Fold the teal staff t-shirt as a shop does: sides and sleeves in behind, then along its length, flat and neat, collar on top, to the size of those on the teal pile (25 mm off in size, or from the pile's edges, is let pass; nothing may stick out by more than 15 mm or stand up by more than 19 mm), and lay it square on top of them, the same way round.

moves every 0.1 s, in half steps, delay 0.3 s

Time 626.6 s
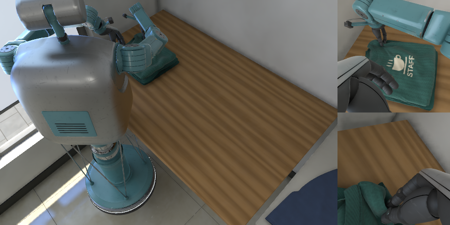C553 R450759586486597478552526582000t516540626i522553626m502548625e473706509 L431713508537586464489466407050t515486624i521421625m504421625e343686522

R503490508502500500500
R503490508502500498500
R503494506502500498500
R504500504502500498500
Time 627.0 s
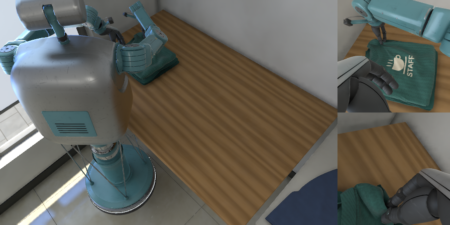C553 R451757588487597479552525582000t516540626i522553626m502548625e474705509 L431713508537586464489466407050t515486624i521421625m504421625e344686522

R505504506504500498500
R505502506
R505502506
R504502504502500500500
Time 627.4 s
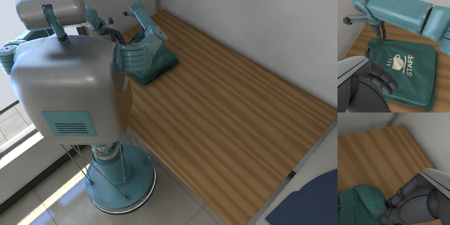C553 R452756589488597481552523582000t516540626i522553626m502548625e473705510 L431713508537586464489466407050t515486624i521421625m504421625e343686522

R502504502
R500506500502500498500
R500508502
R498508502
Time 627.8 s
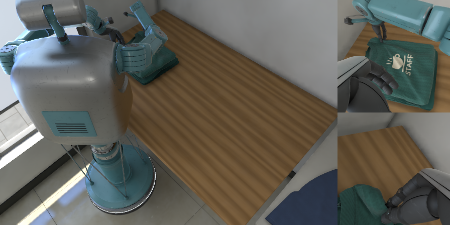C553 R453757590488598482552522583000t516540626i522553626m502548625e473705510 L431713508537586464489466407050t515486624i521421625m504421625e343686522

R500508500
R500506500
hold
R500502500
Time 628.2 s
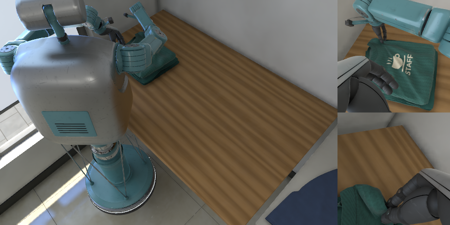C553 R452758590489598482552521583000t516540626i522553626m502548625e473706510 L431713508537586464489466407050t515486624i521421625m504421625e343686522

hold
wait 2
R502500502504500498500
R502500504508500495500t502531487i497481491m502495496
R502502504510500495500t500506496i499500498m502511500
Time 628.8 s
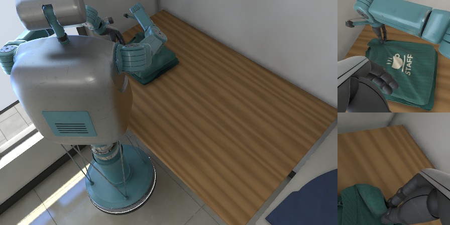C553 R453759590489598482552521583000t516540626i522553626m502548625e473706509 L431713508537586464489466407050t515486624i521421625m504421625e344686522

R502502504510500495500t499485499i499517499m501521501
R503502506509500493500t499479499i499520500m501519501
R503500506509500493500t500476498i498520498m501520500
R502500504510500495500t500487499i499509499m501510500
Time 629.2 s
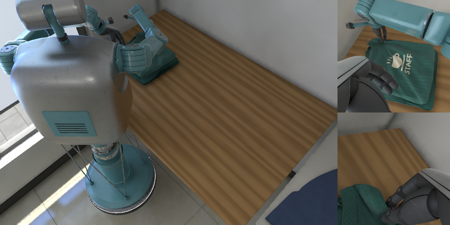C553 R453759590492599488553514584002t515540625i522557626m503557625e474707508 L431713507537586464489466407050t515486624i521421625m504421625e343686522

R502500504510500495500t500496499i499502499m501505500
R502500504509500493500t500501500
R502498504509500493500m500499500
R502498504510500495500
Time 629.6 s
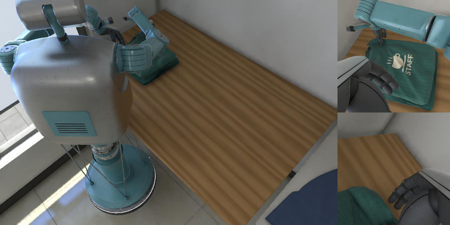C553 R454759592497600496553505585041t515519624i521574625m504574625e475709507 L431713508537586464489466407050t515486624i521421625m504421625e343686522

R502498504510500495500
R504500504508500495500
R505500506
R505500506504500498500
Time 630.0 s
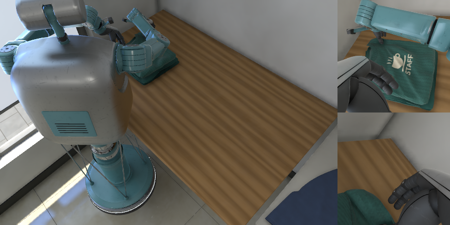C553 R455758593502600502553497585039t515520624i521574625m504573625e476710506 L431713508537586464489466407050t515486624i521421625m504421625e343686522

R505498506
R507500505502500498500
R507498505502500498500
R502488504
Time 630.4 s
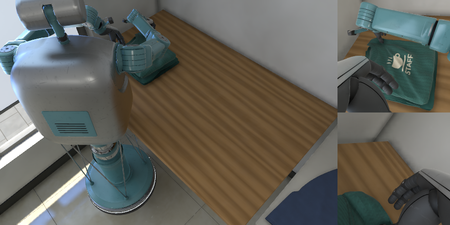C553 R456758594503600505553494585039t515520624i521574625m504573625e477710506 L431713508537586464489466407050t515486624i521421625m504421625e343686522

R502476502502500500500t499501501
R500470500e511486505
R500470500
R500470500
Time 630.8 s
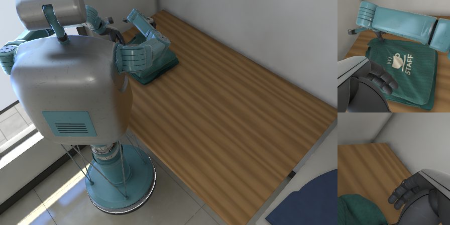C553 R456755595504600506553493584039t515520624i521574625m504573625e477710506 L431713508537586464489466407050t515486624i521421625m504421625e343686522

R500470500
R500470500t500500499
R500470500
R502470496496498502500
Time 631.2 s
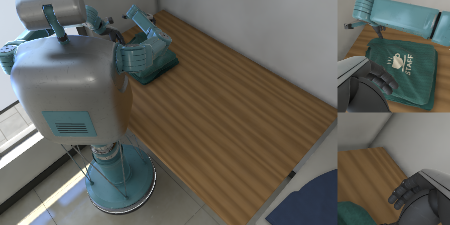C553 R456750595504600506553493585038t515521625i521574625m504573625e479707507 L431713508537586464488466407050t515486624i521421625m504421625e343686522

R501468492494494503500
R501464488492490503500
R500458484490490505500
R502452482490488505500
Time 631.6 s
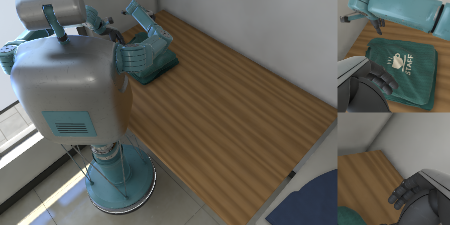C553 R456743594503600504552495586038t515521624i521574625m504573625e480705508 L431713508537586464489466407050t515486624i521421625m504421625e343686522

R502450482488488505500
R502452484488488505500
R502456484490490505500
R503460486492492505500
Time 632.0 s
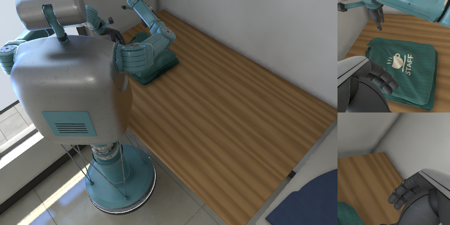C553 R457733590499600496543504590038t515521624i521574625m504573625e484701508 L431713508537586464489466407050t515486624i521421625m504421625e343686522

R501468488492492505500
R501482494e506484503
hold
hold
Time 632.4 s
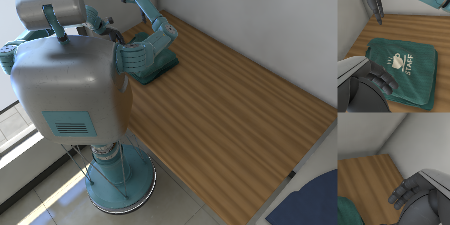C553 R457726587496600491538509592038t515521624i521574625m504573625e486698509 L431713508537586464489466407050t515486624i521421625m504421625e343686522

hold
R504498496498494500500 L497500506500502502500
R509494489498488500500 L493500513502504502500
R515492485500484500500 L490500519502506502500
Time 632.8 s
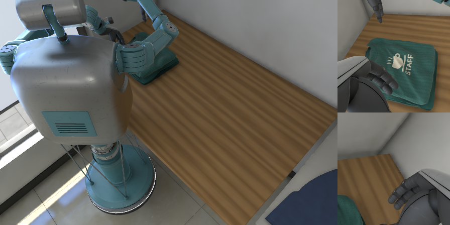C553 R457725587496599490537510592038t515521624i521574625m504573625e487696509 L431713508537586464488466407050t515486624i521421625m504421625e343685522

R516492482498480500500 L490500519502506504500
R518492482498478500500 L488502521504506504500
R520490480498476500500 L488502523504506504500
R522490478498476500500 L486502525505508506500
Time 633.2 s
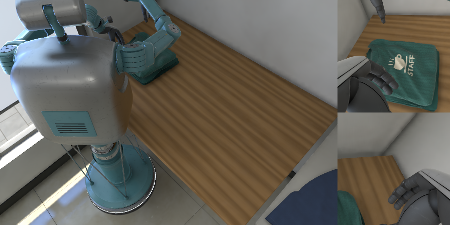C553 R459724584497599489527511596038t515521624i521574625m504573625e491697507 L429713511534587464486467407050t515486624i521421625m504421625e341685522

R522488476498474500500 L484500526505508506500
R524488476496472500500 L483500528505508506500
R526488473496470500500 L483502530504508504500
R526488473496468500500 L483502532505510506500
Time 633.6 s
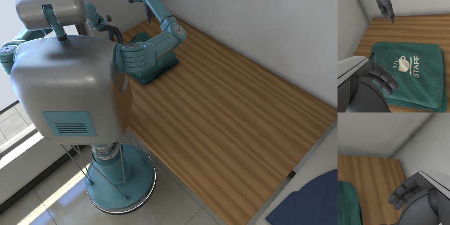C553 R464721579499599488510512599038t515521624i521574625m504573625e497697503 L426713516529589465482469407050t515486624i521421625m504421625e338684523

R525486471498468500500 L483502532505510506500
R527486471498468500500 L483500532505510506500
R527486471496468500500 L481500534505510506500
R529486471496466500500 L479502534507510505500
